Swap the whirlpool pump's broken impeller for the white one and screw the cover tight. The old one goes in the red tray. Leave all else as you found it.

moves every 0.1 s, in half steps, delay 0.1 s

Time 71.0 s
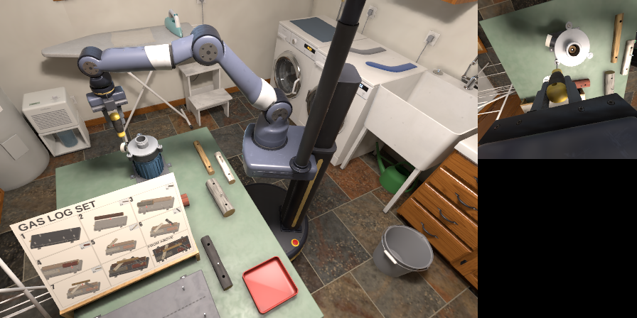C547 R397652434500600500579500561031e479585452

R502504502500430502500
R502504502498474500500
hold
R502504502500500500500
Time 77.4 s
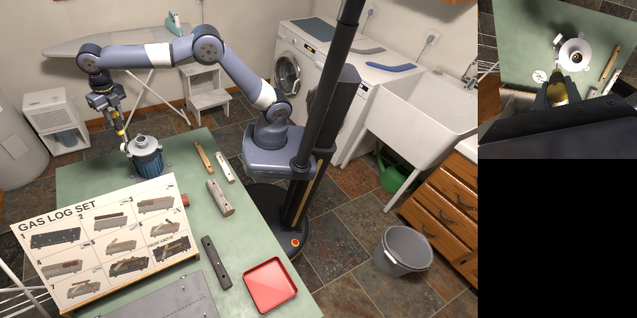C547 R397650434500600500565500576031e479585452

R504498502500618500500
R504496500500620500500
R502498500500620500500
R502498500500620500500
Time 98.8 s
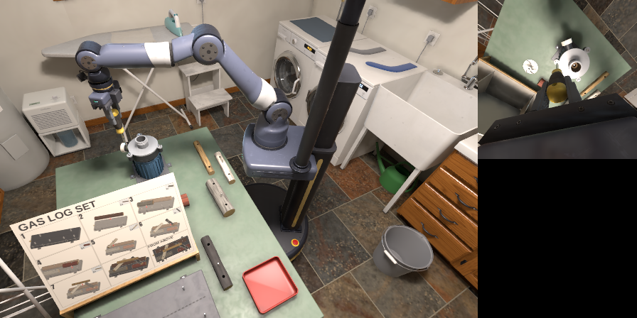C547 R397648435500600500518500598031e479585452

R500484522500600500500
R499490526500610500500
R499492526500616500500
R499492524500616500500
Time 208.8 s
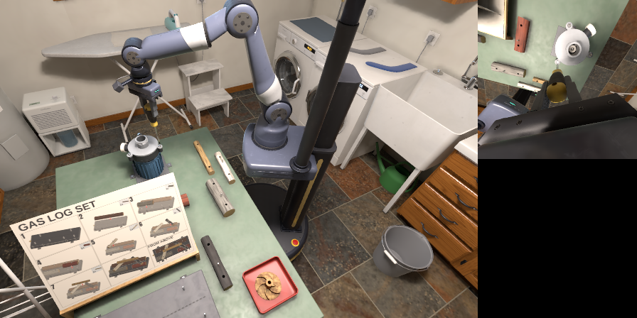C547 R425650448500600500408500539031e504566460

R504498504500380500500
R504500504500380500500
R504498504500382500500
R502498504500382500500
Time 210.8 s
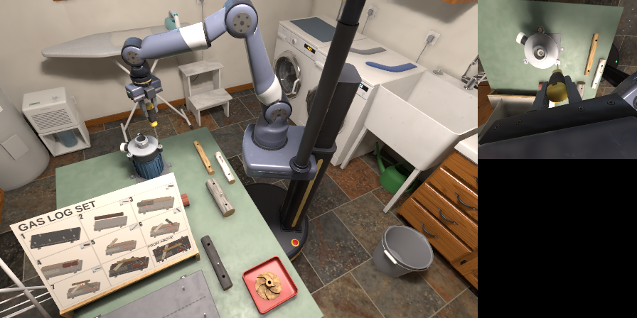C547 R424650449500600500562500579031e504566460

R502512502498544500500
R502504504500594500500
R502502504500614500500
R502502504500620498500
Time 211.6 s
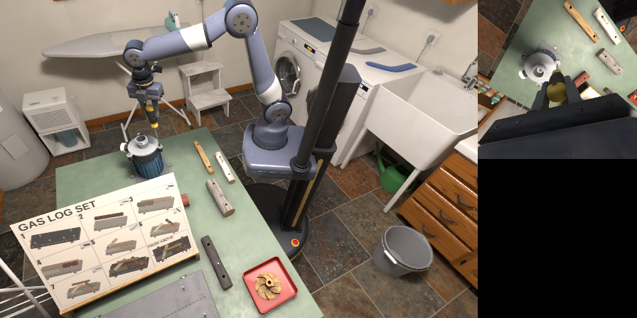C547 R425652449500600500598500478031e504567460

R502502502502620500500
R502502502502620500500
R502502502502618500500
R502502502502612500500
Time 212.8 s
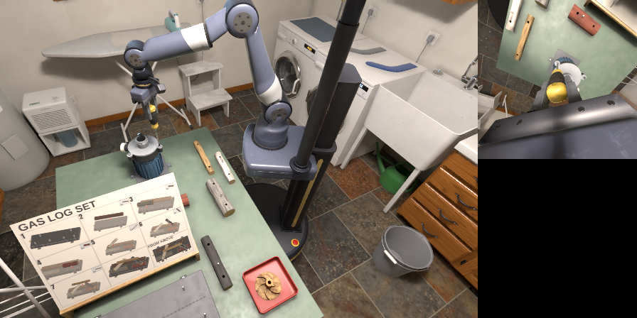C547 R426652448500600499458499409031e504566460

R500502502502620498500
R500502502502616498500
R502498502500460502500
R504498504500416502500
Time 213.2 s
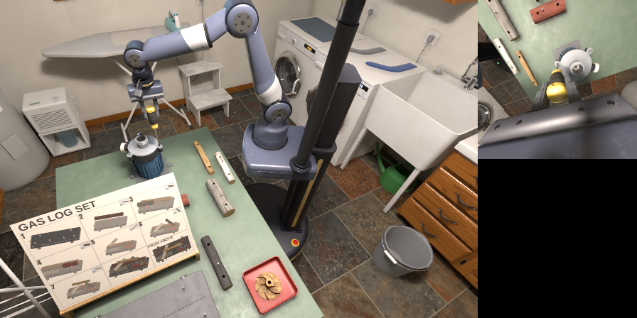C547 R425652447500600499404499472031e504566460

R502498502
hold
R500498502500496500500
R502500502500510500500
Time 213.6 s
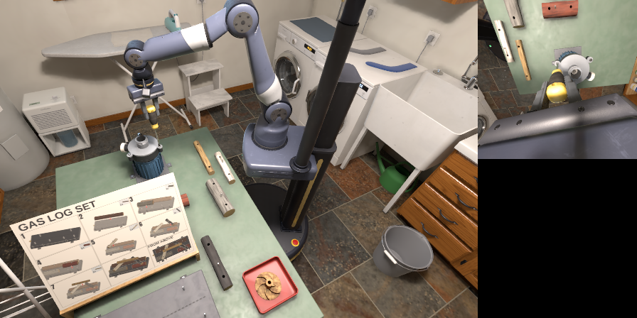C547 R425652448500600499420499440031e504566460

R502502500500538500500
R500502500500560500500
R500502500500568498500
R500502502500572498500
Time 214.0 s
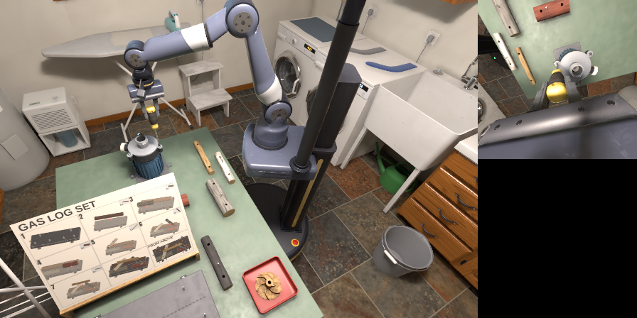C547 R425652447499600499408499460031e504566460

R500502502500574498500
R500502502500566498500
R502502502500548498500
R502502502500534500500
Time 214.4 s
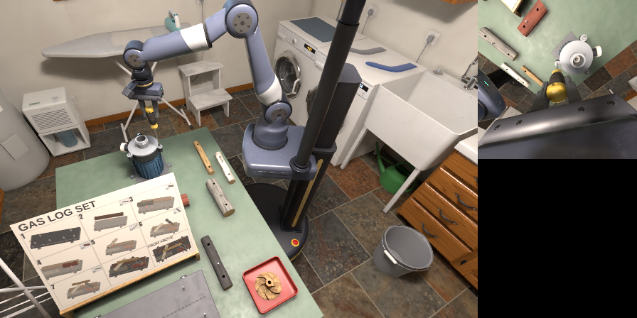C547 R425652447500600499400500507031e504567460

R502502502500530500500
R502502502500530498500
R502502502500530498500
R502502502500526498500
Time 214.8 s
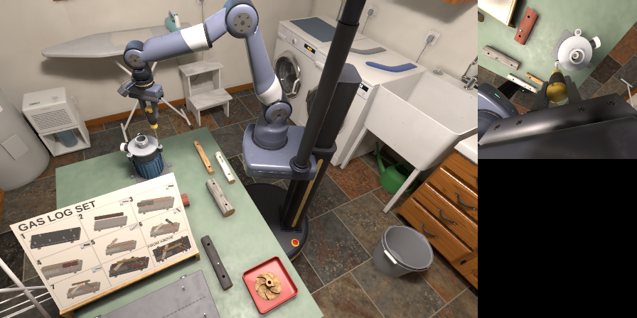C547 R425652447499600499403500526031e504566460

hold
R502502504500510498500
hold
hold
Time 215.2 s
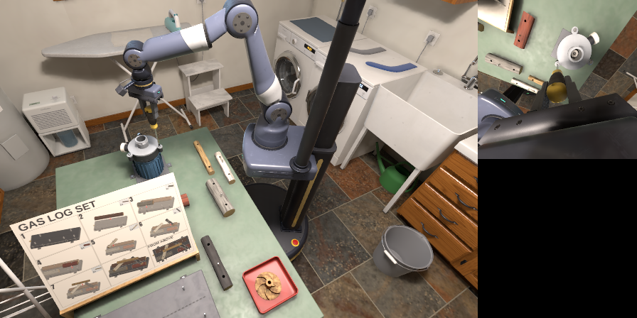C547 R424652447499600499406500534031e504566460

R504502502500494500500
R504502502500482500500
R502500502502480498500
R502496502502486498500
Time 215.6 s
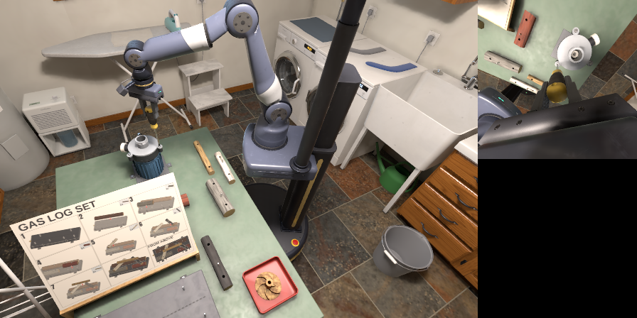C547 R425652447499600498404499529031e504566460

R502490502500490500500
R502482502500490500500
R498476498500478500500
R493478495500460500500
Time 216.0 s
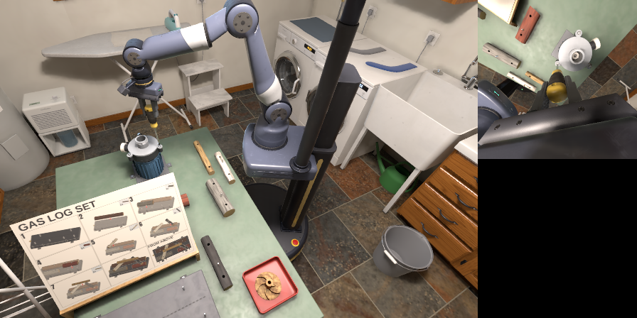C547 R425651447500600499402500520031e504566460

R489480491500436502500
R487482489500416502500
R483484488500400502500
R481488488500394502500
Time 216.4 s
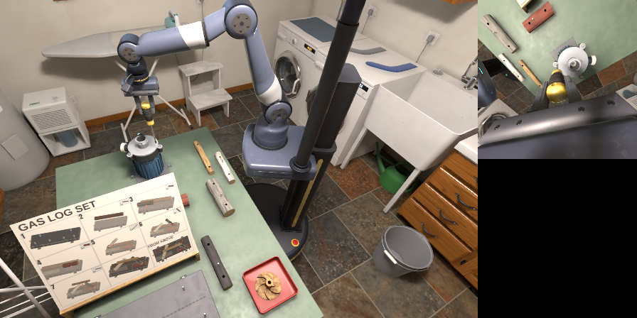C547 R422646445500600499403499475031e503567459

R480490486500392502500
R482490486500392502500
R482490486502388502500
R482490486500390502500
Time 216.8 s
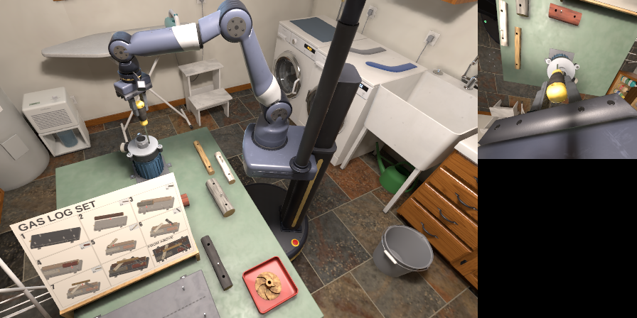C547 R418644442500600499451499413031e499569458

R481492488500390502500
R481494492500392502500
R481496496500390502500
R478498499500388502500
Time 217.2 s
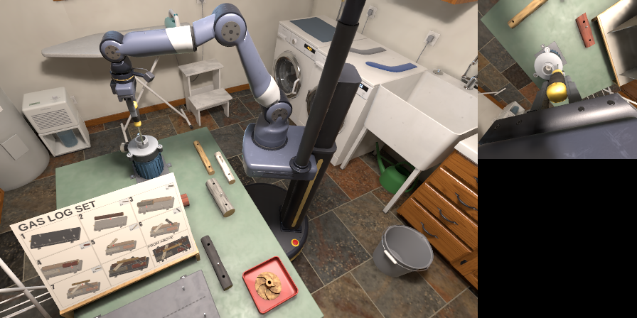C547 R413643439500600499530499405031e495572456

R476500503500390502500
R478504504500392502500
R478504504500392502500
R478504504500390502500
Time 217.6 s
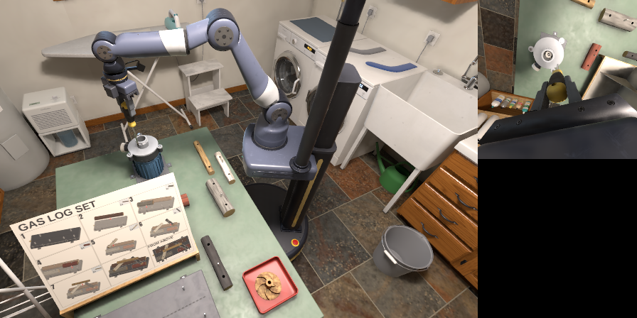C547 R408643439500600499591500459031e490575455

R478502504500390502500
R478502504500390502500
R478502504500392502500
R480504504500402502500
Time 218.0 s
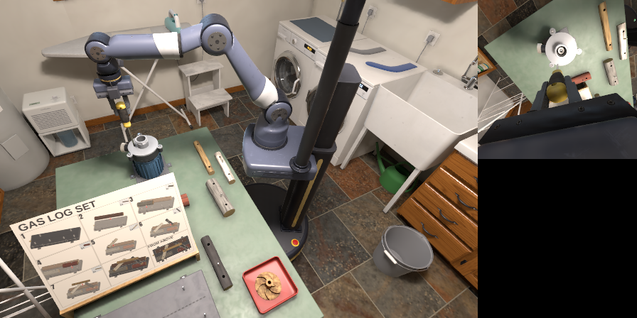C547 R403644440500600499592500539031e485579455

R484502504500418502500
R488500503500432502500
R494498503500460502500
hold
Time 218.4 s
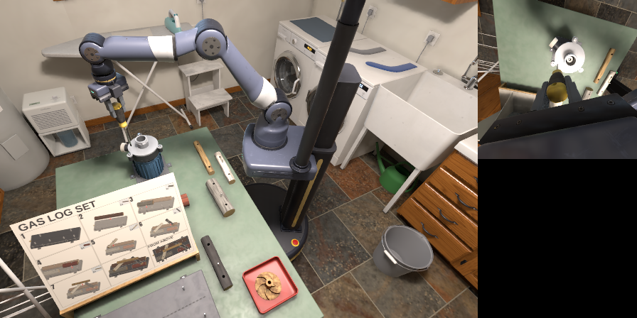C547 R398645440500600500551500586031e482582455

R502498502500498500500
hold
hold
R496506480
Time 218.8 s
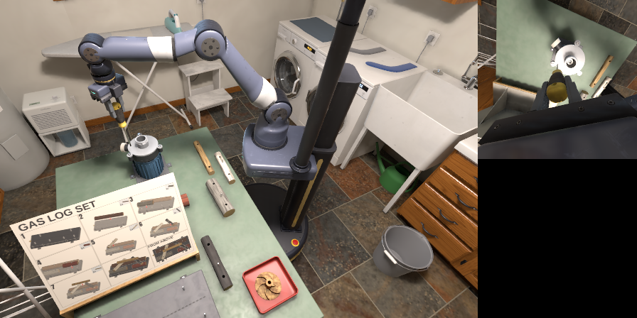C547 R398645440500600500546500589031e481583455

R490514465
R493520473
R499520492
R502518502
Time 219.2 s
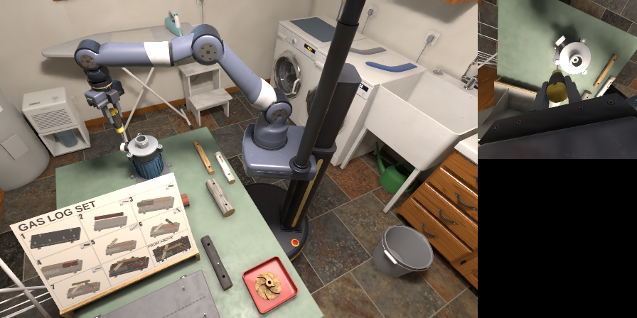C547 R396648435500600500546500589031e479585452

R502516502500508500500
R502508504500548500500
R504506504500594500500
R506506503500616500500
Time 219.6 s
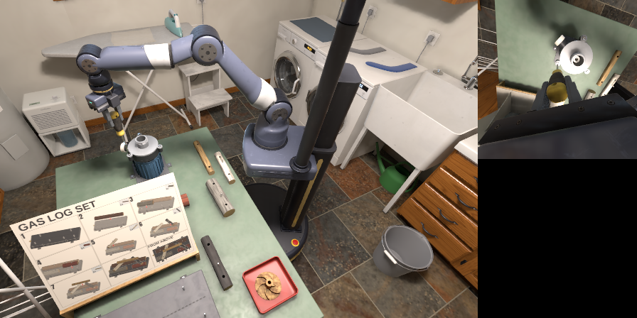C547 R396651435500600500558500581031e479585452

R506506503500618498500
R506506503500618498500
R506506501500618500500
R506506499500620500500
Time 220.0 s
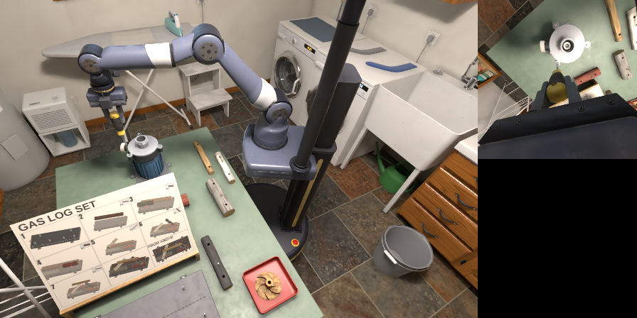C547 R397651436500600500600500507031e479585453

R506504499500622500500
R504504500500620500500
R504504498500618500500
R502504498500618500500
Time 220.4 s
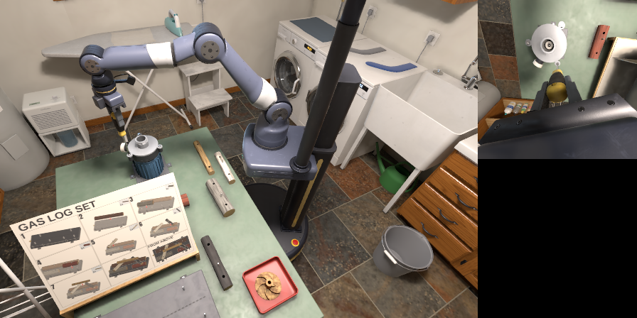C547 R398651435500600500568500427031e480584452

R502504498500618500500
R502504498500620500500
R500504498500620500500
R500504500500620500500
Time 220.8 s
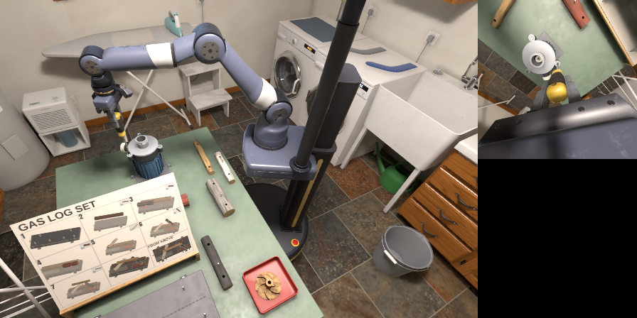C547 R398651434500600500487500401031e480584452

R498504500500618500500
R498504500500620500500
R496504500500620498500
R496504502500622498500
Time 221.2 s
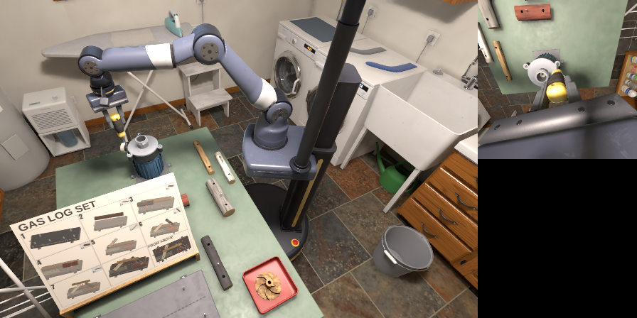C547 R398651433500600500415500447031e480584452

R498504504500620500500
R498504504500618500500
R498504504500612498500
R500504504500570498500
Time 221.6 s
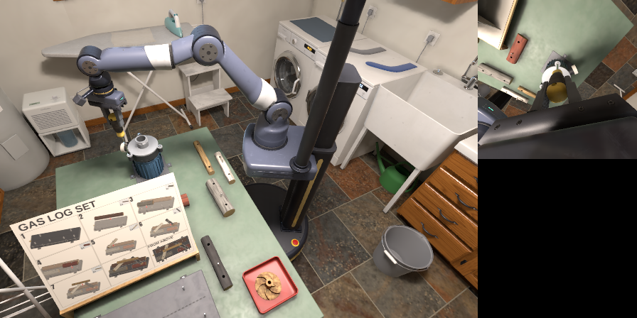C547 R397651433500600500406500533031e479585452

R502504504500528500500
hold
hold
R502492502502502498500
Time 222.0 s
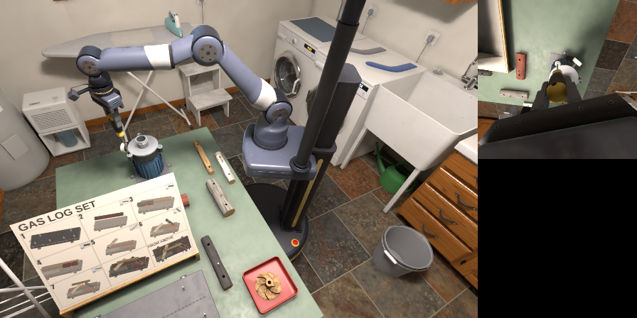C547 R396651433500600500421500561031e479586452

R502484502502498500500
R504484502500456500500
R506490501500408500500
R506496501500386500500
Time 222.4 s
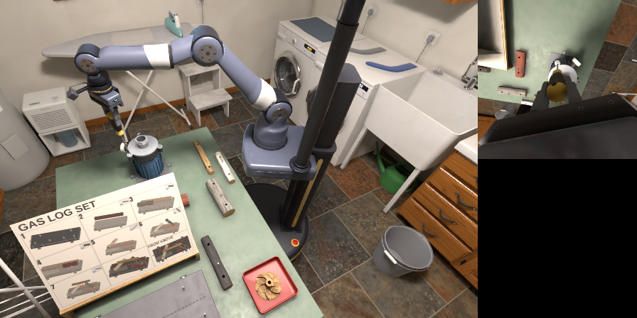C547 R396649433500600500413500550031e479586451

R508498501500382500500
R508498501498382500500
R508498503498382500500
R507498505500380502500
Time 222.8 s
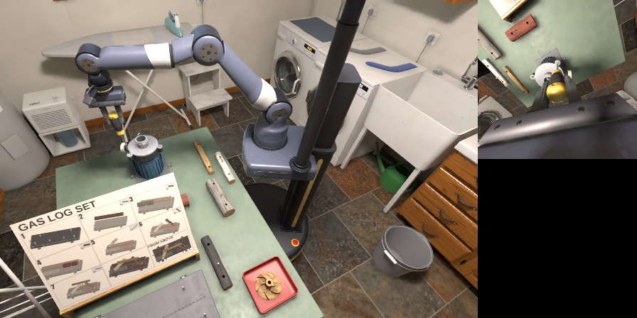C547 R397649433500600500406500467031e479585451

R505496506500380502500
R505496506500380500500
R505498506500380500500
R505498506500382500500
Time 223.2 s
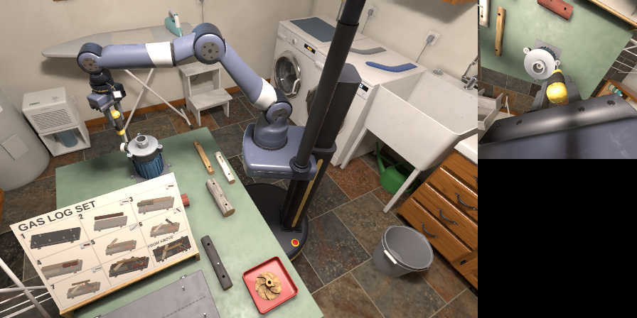C547 R398649434500600500468500405031e480584452

R503498506500382500500
R501498506500382502500
R501498506500382502500
R501498506500380500500
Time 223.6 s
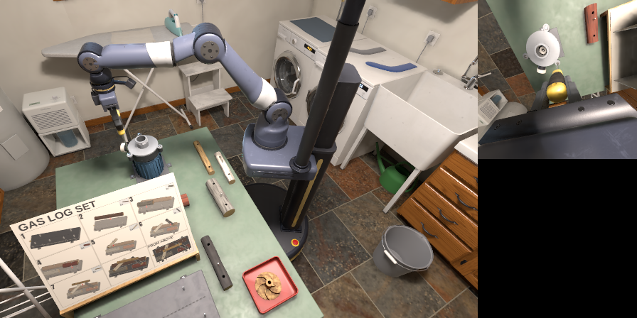C547 R398649435500600500553500415031e480584452

R498498504500380500500
R498498504500380502500
R498498502500382502500
R498496502500382500500
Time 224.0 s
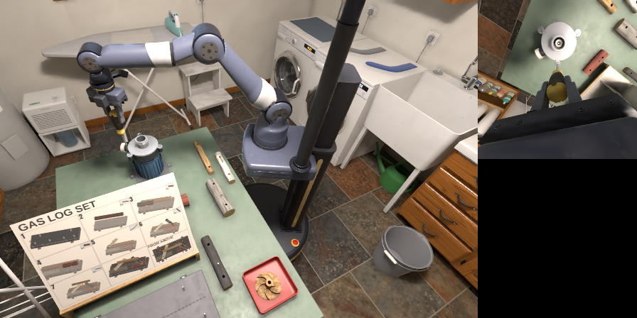C547 R397649436500600500599500489031e480584453

R498498500500380500500
R498498498498380502500
R500500498498390502500
R500506500500432500500
